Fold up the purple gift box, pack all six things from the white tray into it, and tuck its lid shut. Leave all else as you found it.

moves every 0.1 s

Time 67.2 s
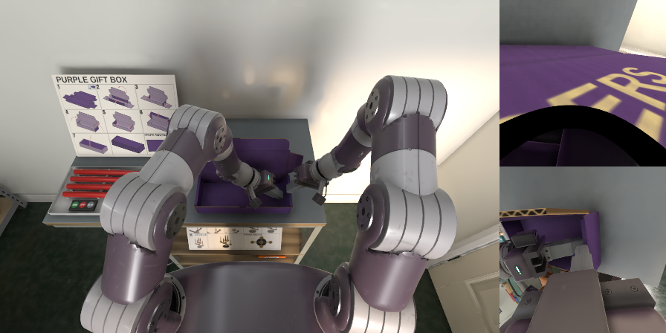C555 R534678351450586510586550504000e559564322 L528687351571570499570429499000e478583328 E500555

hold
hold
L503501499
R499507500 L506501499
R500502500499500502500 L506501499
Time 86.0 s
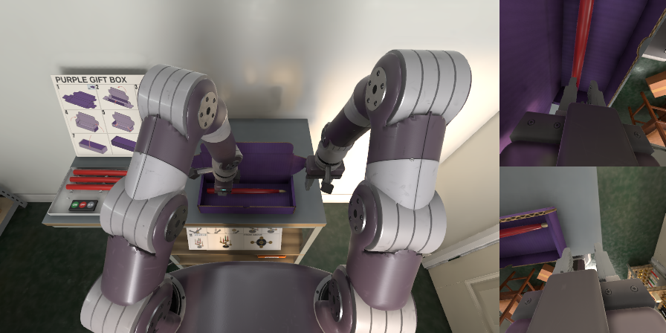C555 R553667347499600500600501499040e551548313 L478677350485598510498510400023e476557318 E500555

L468485486489500500500
L449494494
L438499497
L436499499
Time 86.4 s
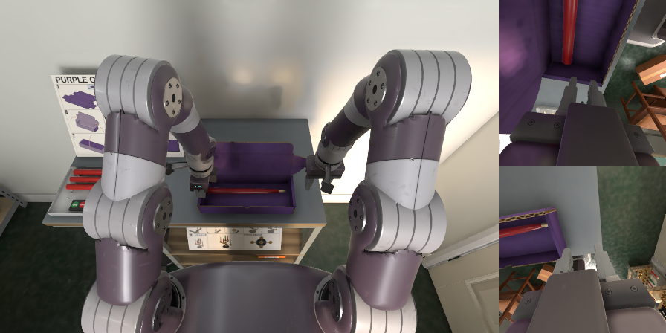C555 R553667347499600500600501499040e551548313 L459673347486599500498500400023e463553318 E500555

L436500500
L437501502501500501500
L437503504
L437504506502500501500
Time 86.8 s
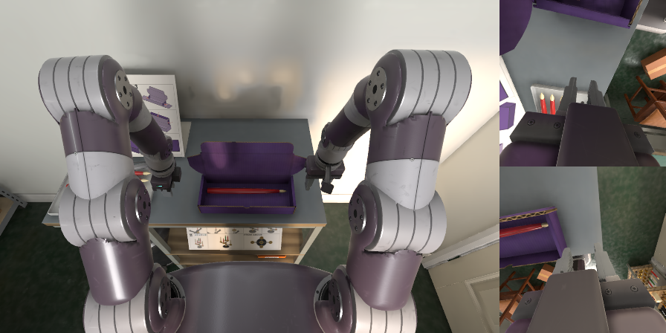C555 R553667347499600500600501499040e551548313 L433674348487599501498501400023e445554319 E500555

L437504509503500501500
L437504509503500501500
L437504509503500501500
L438504509503500502500
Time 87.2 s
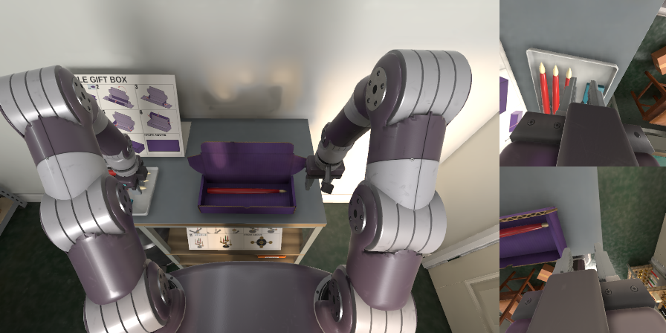C555 R553667347499600500600501499040e551548313 L407677352487599504498504400023e429560319 E500555

L437504509503500502500
L437504509503500501500
L438504509504500501500
L438504509
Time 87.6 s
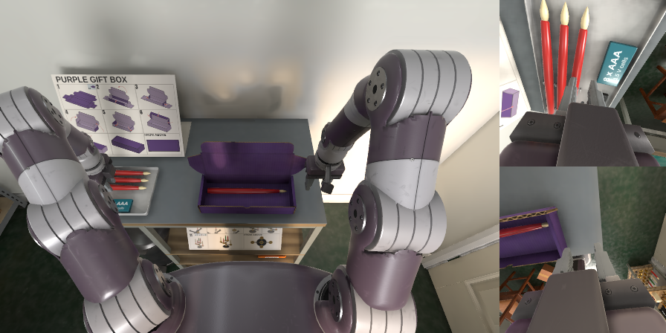C555 R553667347499600500600501499040e551548313 L381679357487599509498508400023e414568317 E500555

L439504508503500501500
L443504508503500501500
L464502504
L487499501
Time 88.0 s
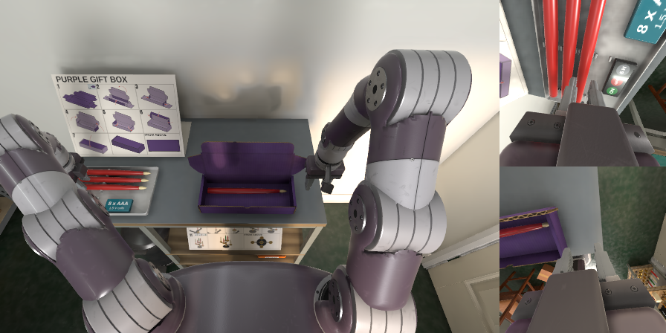C555 R553667347500600500600500499040e552548313 L360682360488599511498511401023e403579316 E500555

L499497500501500502500
hold
hold
L499508500
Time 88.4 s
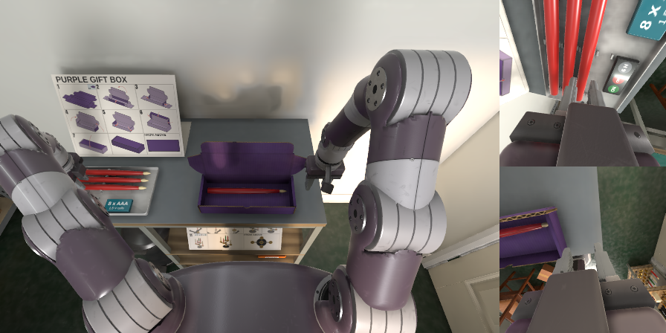C555 R553667347499600500600501499040e551548313 L359681360486598512498512401023e403579316 E500555

L498517501
L498519501499500500500
L499516501
L500509500
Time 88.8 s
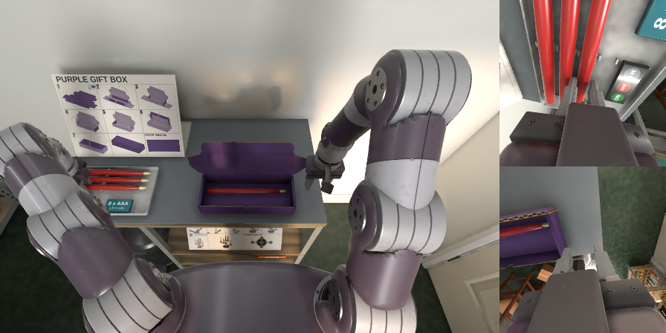C555 R553667347500600500600500499040e552548313 L358689361486598511498511401023e401586318 E500555

L501502499501500500488
hold
L501498499
hold
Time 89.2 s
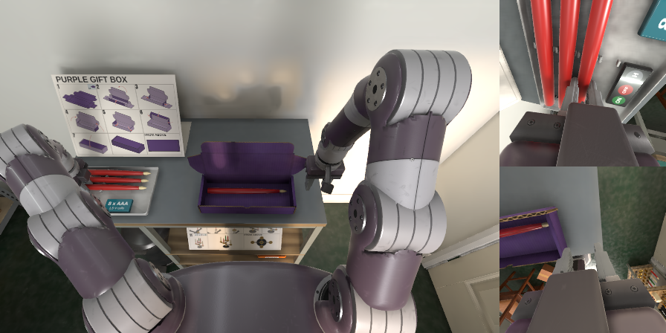C555 R553667347499600500600501499040e552548313 L358690361486598512498511401018e401587318 E500555

L502496499500500500492
L505481497
L511465494
L527462488499500500500
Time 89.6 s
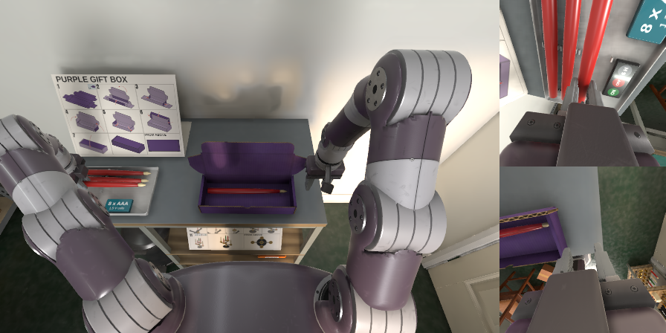C555 R553667347500600500600500499040e552548313 L361681359486598512498512401018e403580316 E500555

L543469484
L553476483498500500500
L558481483
L561487487498500499500
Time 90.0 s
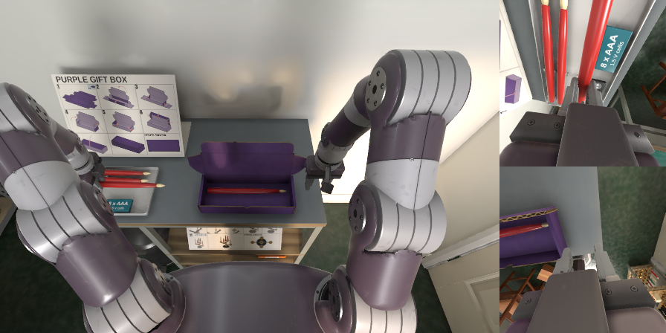C555 R553667347500600500600500499040e551549313 L383672352485598510498510401018e415562313 E500555

L563491490498500499500
L564495494498500499500
L564497497498500499500
L564499499498500499500
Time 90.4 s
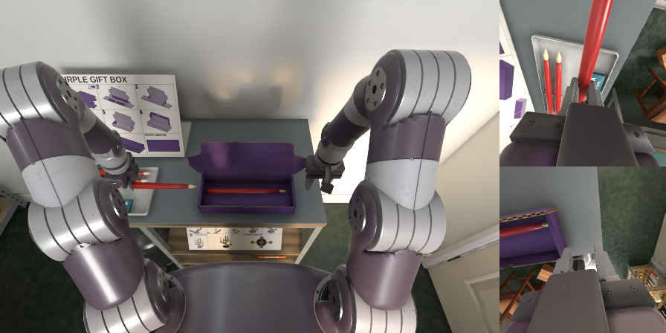C555 R553667347500600500600500499040e551549313 L410670350485599507499507400018e430554314 E500555

L564499499498500499500
L565499498
L565500498499500498500
L565500497499500498500
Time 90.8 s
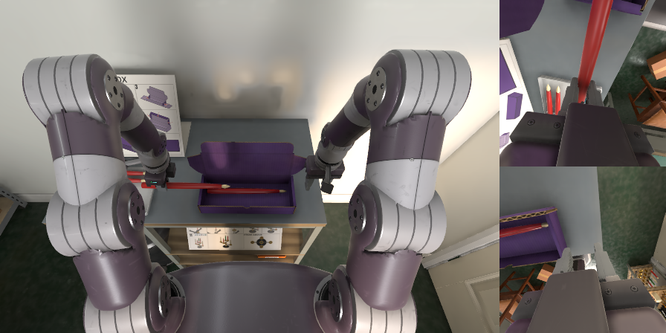C555 R553667347499600500600500499040e551548313 L436670350485599505499505400018e446552316 E500555

L565500497
L564500494503500499500
L564499492507500499500
L563499489509501499500e540498488
